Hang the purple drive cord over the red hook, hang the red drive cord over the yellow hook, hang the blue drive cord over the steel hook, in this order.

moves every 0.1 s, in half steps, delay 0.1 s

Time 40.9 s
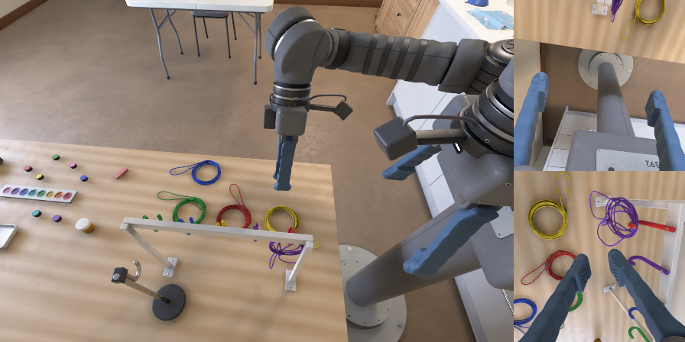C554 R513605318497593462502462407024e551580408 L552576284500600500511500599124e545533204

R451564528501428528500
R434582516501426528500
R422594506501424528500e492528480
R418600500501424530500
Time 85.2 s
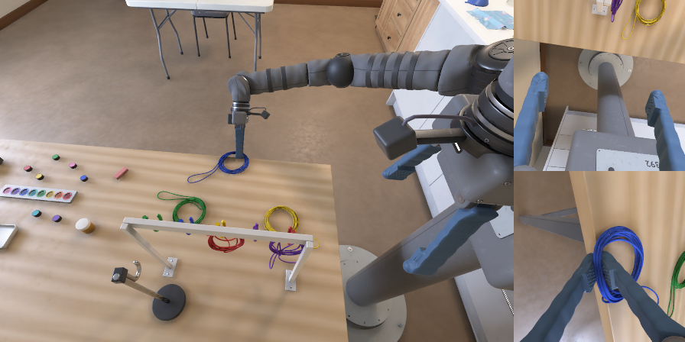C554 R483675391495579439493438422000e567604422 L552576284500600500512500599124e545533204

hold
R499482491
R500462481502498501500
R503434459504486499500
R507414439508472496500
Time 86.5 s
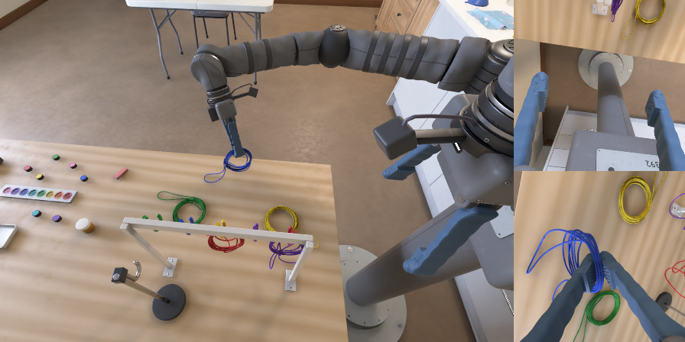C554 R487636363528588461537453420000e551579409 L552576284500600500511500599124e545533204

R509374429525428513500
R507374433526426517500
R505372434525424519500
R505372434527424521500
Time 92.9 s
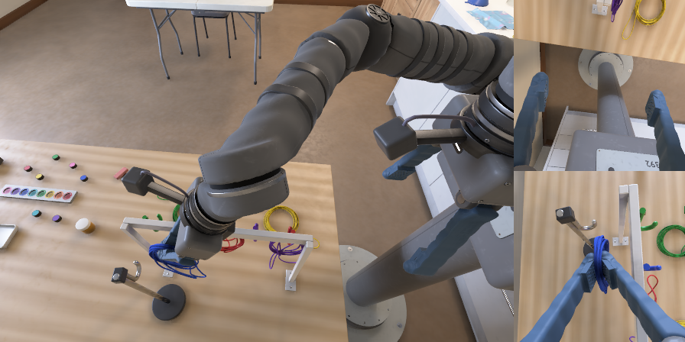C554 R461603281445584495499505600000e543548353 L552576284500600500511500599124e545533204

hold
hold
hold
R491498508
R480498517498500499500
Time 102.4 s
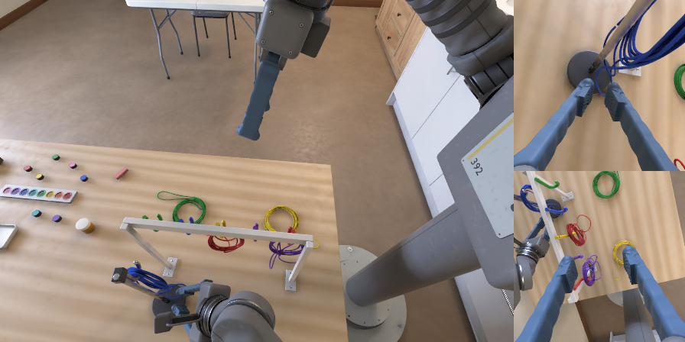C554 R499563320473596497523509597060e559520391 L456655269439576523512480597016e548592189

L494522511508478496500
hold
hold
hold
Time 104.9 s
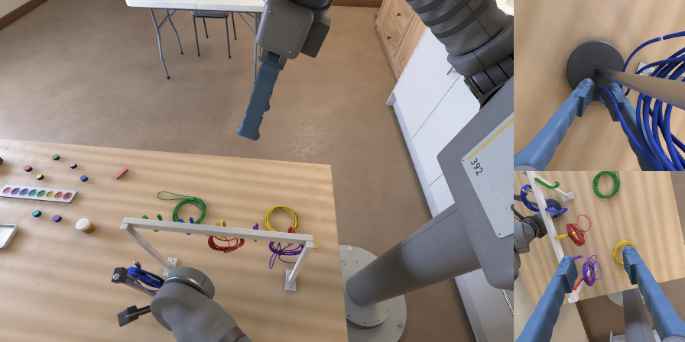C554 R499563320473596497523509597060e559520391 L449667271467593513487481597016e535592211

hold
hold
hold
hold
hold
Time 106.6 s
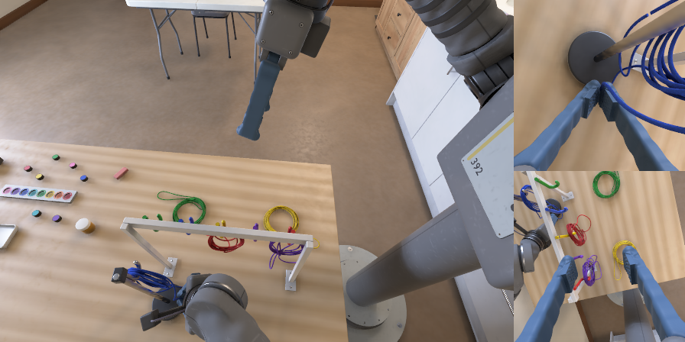C554 R499563320473596497523509597060e559520391 L455664271455587518492476597000e541593200

hold
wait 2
L518494497497502495500
L540484494493502489500
L562464491485504482500
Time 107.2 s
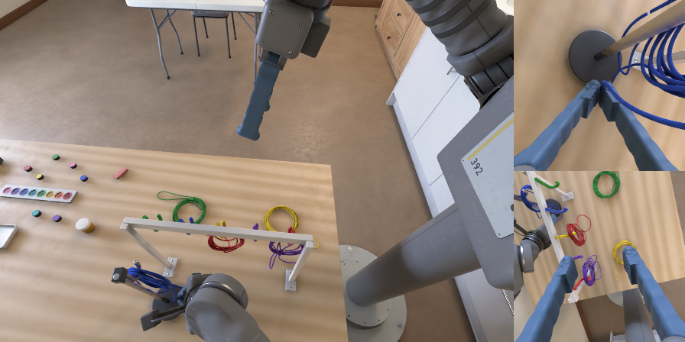C554 R499563320473596497523509597060e559520391 L456664271456588517492477597000e541593199

L575444491480506477500
L570416491475508473500
L559394492474508470500
L543376497476506471500
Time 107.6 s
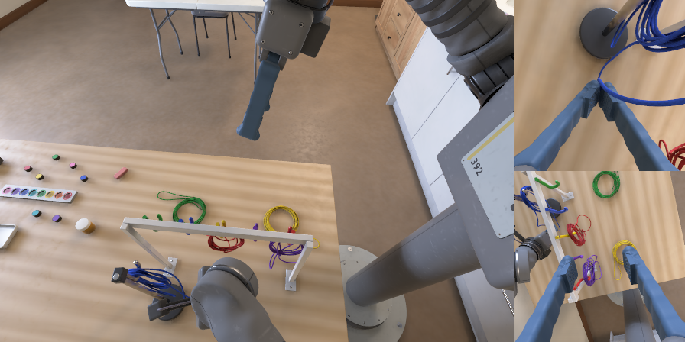C554 R499563320473596497523509597060e559520391 L467654269467594509493488599000e540585198

L527368502479504474500
L506366508485502480500
L491366514490502486500
L477368520492502491500e480422554
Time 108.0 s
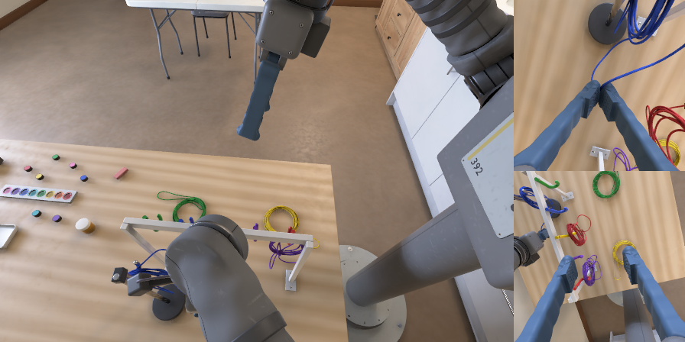C554 R499563320473596497523509597060e559520391 L471633270479598499495500600000e536569203

L468374525494502494500
L460394537
L457414547
L460438550
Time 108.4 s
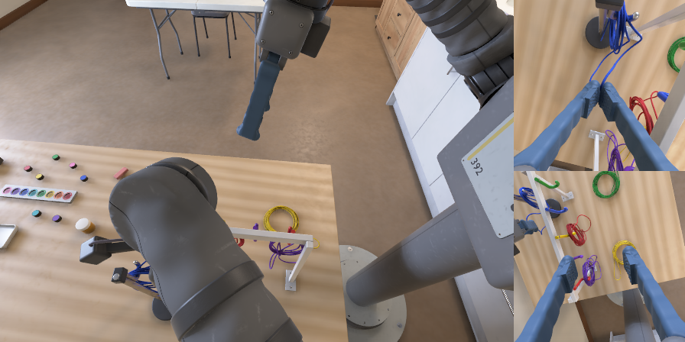C554 R499563320473596497523509597060e559520391 L466613274483598497496503600000e533556213

L464456545
L477474532
hold
hold
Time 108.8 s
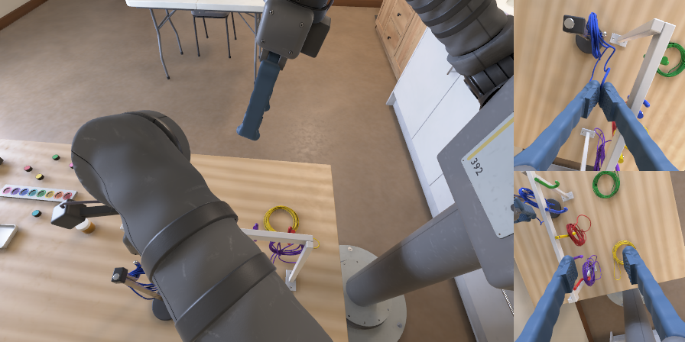C554 R499563320473596497523509597060e559520391 L461606281483599496496503600000e530551224

hold
hold
hold
hold
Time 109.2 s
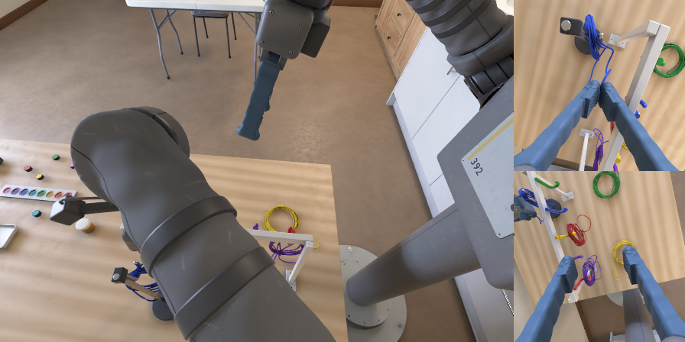C554 R499563320473596497523509597060e559520391 L460606282483598496496503600000e530551225

hold
hold
hold
hold
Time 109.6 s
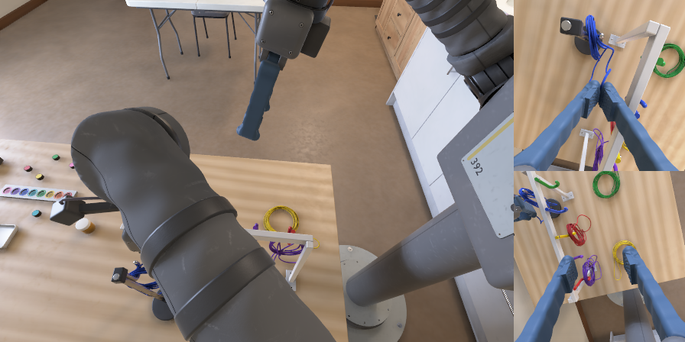C554 R499563320473596497523509597060e559520391 L460606282483598496496503600000e530551225

hold
hold
hold
hold
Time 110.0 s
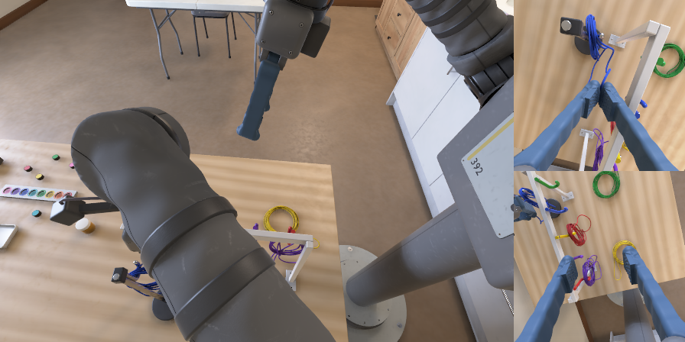C554 R499563320473596497523509597060e559520391 L460606282483598496496503600000e530551225

hold
hold
hold
hold
hold
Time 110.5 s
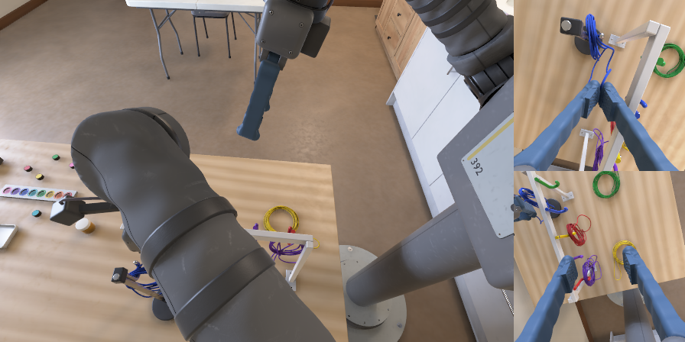C554 R499563320473596497523509597060e559520391 L460606282483598496496503600000e530551225

hold
hold
hold
hold
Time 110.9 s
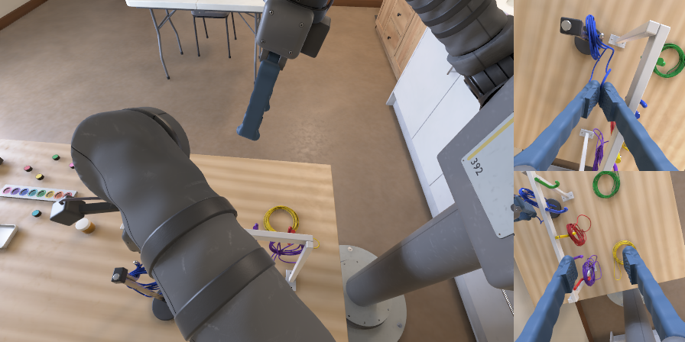C554 R499563320473596497523509597060e559520391 L460606282483598496496503600000e530551225

hold
hold
hold
hold
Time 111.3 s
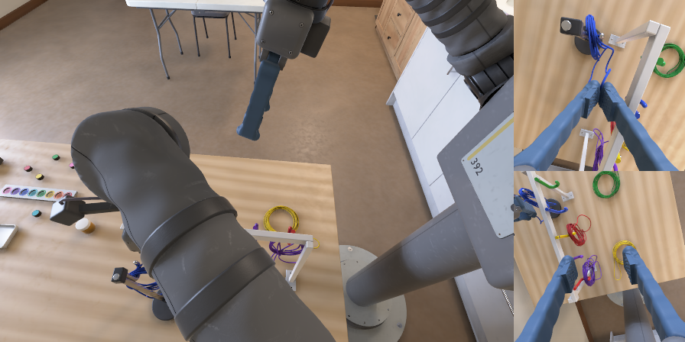C554 R499563320473596497523509597060e559520391 L460606282483598496496503600000e530551225

hold
hold
hold
hold
hold
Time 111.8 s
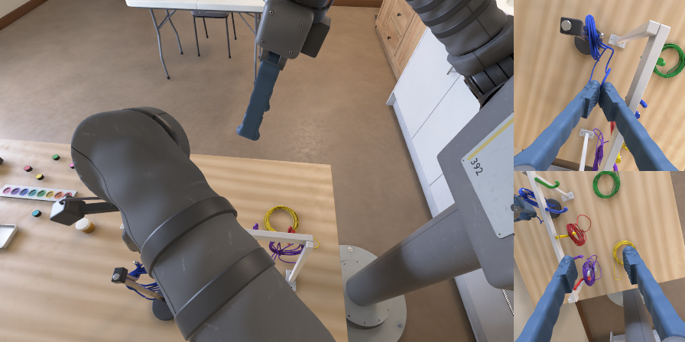C554 R499563320473596497523509597060e559520391 L460606282483598496496503600000e530551225

hold
hold
hold
hold
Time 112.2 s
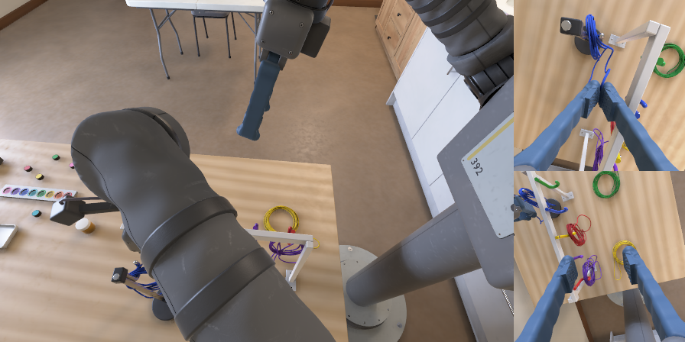C554 R499563320473596497523509597060e559520391 L460606282483598496496503600000e530551225

hold
hold
hold
hold
hold
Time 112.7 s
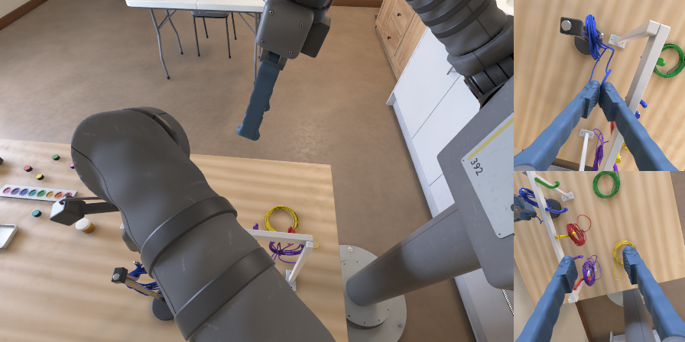C554 R499563320473596497523509597060e559520391 L460606282483598496496503600000e530551225

hold
hold
hold
hold
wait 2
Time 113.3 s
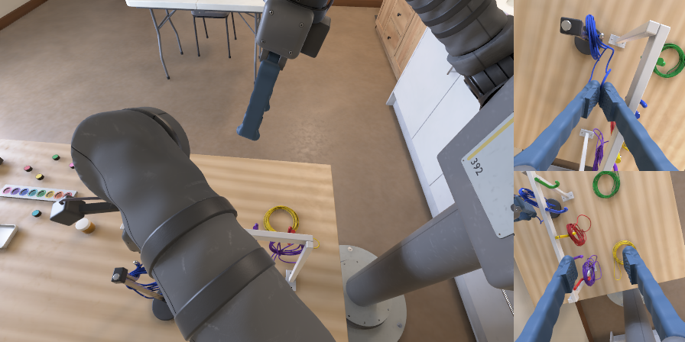C554 R499563320473596497523509597060e559520391 L460606282483598496496503600000e530551225

hold
hold
hold
hold
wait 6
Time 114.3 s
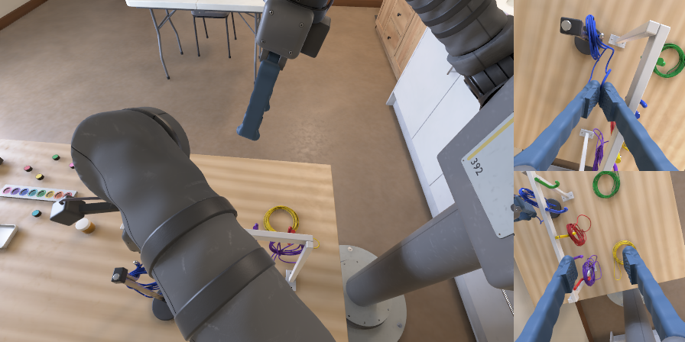C554 R499563320473596497523509597060e559520391 L460606282483598496496503600000e530551225

hold
hold
hold
hold
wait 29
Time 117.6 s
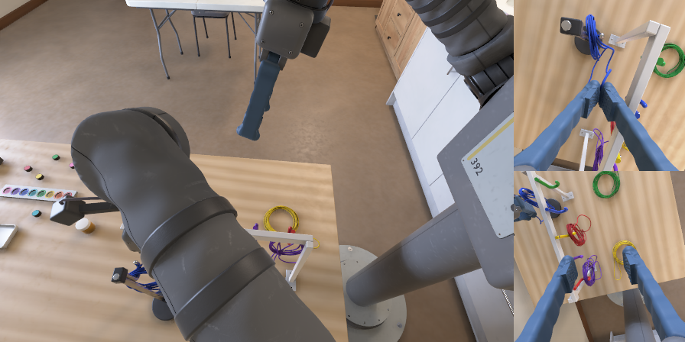C554 R499563320473596497523509597060e559520391 L460606282483598496496503600000e530551225

hold
hold
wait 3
L498500499
L487500500497498503500
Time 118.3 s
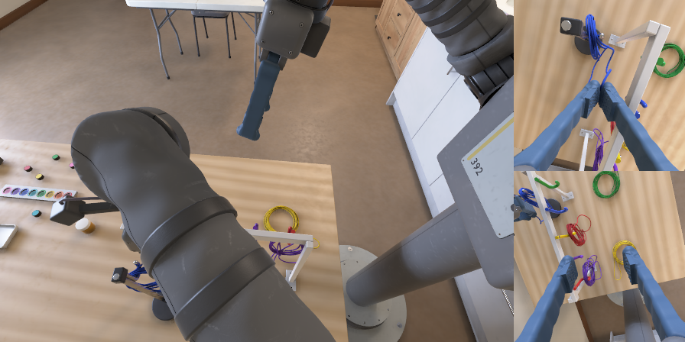C554 R499563320473596497523509597060e559520391 L460606282483598496496503600000e530551225

L476502503496494507500
L461504504492492510500
L452508505492490510500
L447510502492490512500
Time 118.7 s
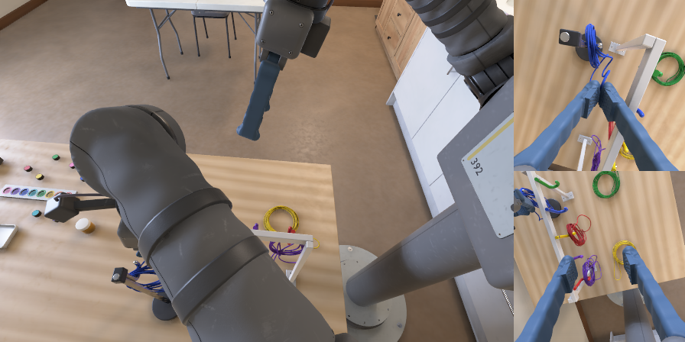C554 R499563320473596497523509597060e559520391 L456606282479598493493506600000e529550228

L449514500492490512500
L458516495491490510500
L466518489489492507500
L480518483484494503500
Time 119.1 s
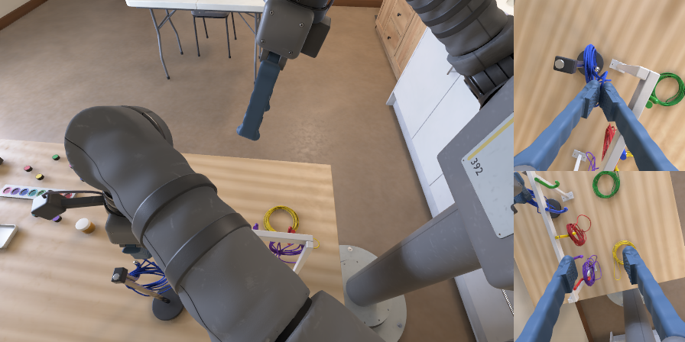C554 R499563320473596497523509597060e559520391 L448608282475596487486510599000e528552235

L495516477480496502500
L507514473481496500500
L513512473485498499500
L513512475490498499500
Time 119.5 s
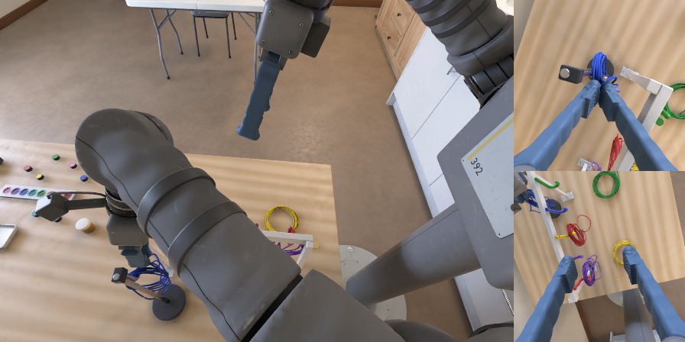C554 R499563320473596497523509597060e559520391 L447611278474594477484519597000e528552239

L509512480
L504518487500500500500
L502526494504500499500
L501534498508500501500
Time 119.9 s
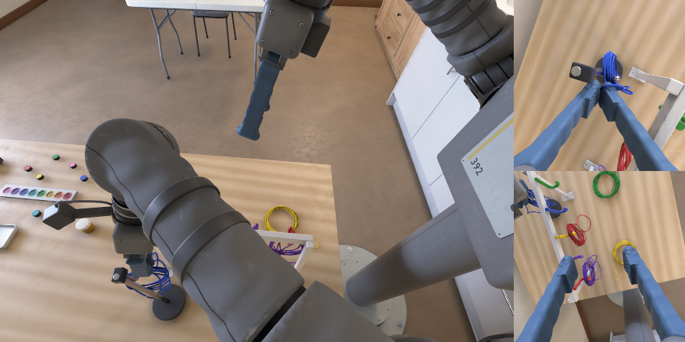C554 R499563320473596497523509597060e559520391 L449613275475593474483522596000e528552237

L501534503508500501500
L501524503508500502500
L501512503
hold
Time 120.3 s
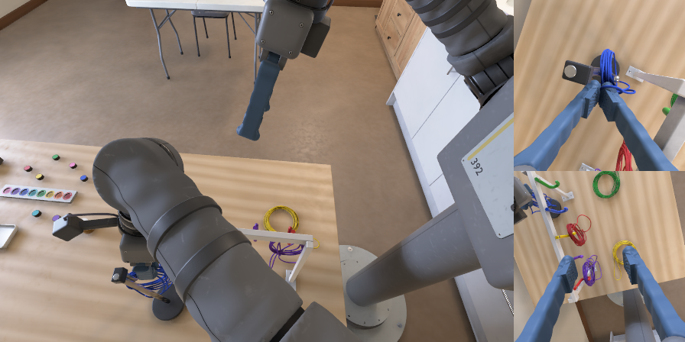C554 R499563320473596497523509597060e559520391 L449618275474594478483518597000e527555234

hold
hold
hold
hold
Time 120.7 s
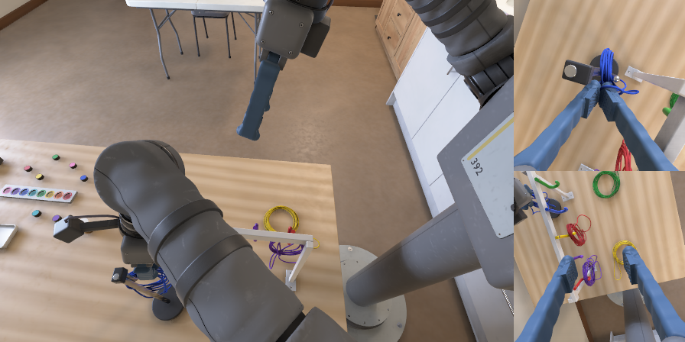C554 R499563320473596497523509597060e559520391 L449619275474594479483517597000e528556233

hold
hold
hold
hold
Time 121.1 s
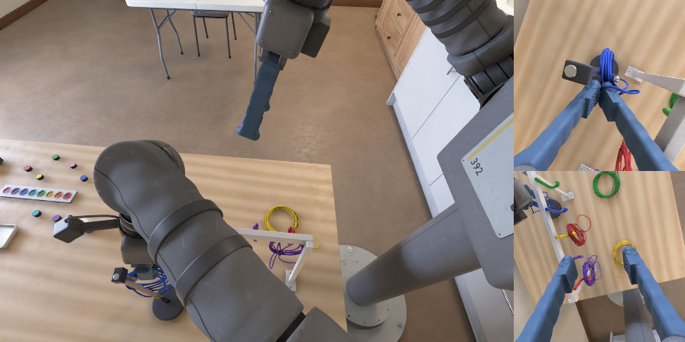C554 R499563320473596497523509597060e559520391 L449619275474594479483517597000e528556233

hold
hold
hold
hold
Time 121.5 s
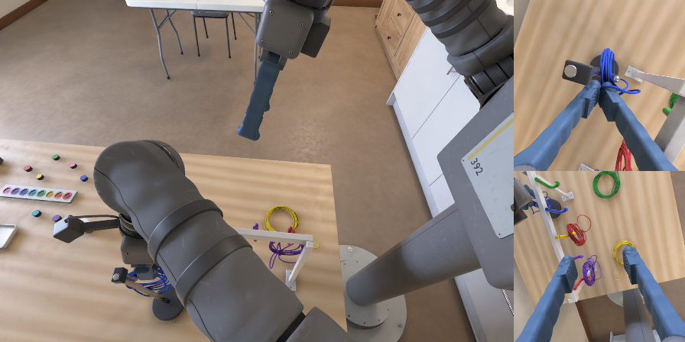C554 R499563320473596497523509597060e559520391 L449619275474594479483517597000e528556233

hold
hold
hold
hold
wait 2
